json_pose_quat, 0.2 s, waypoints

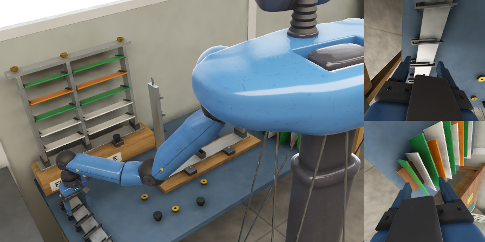R 414 -385 147, 59 -4 -81, 81 -4 59, 73. L 386 680 76, -1 2 -100, 29 -96 -2, 69. Base. Camera -755 605 1074, 81 -26 -52, -35 -93 -7
{"right": {"position": [0.414, -0.385, 0.147], "rotation": [0.228, 0.689, 0.656, 0.208], "gripper": 0.073}, "left": {"position": [0.386, 0.680, 0.076], "rotation": [0.011, -0.989, -0.147, 0.002], "gripper": 0.069}, "base": [0.000, 0.000, 0.000]}

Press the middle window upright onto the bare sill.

{"left": {"rotation": [0.012, -0.989, -0.147, 0.001]}}
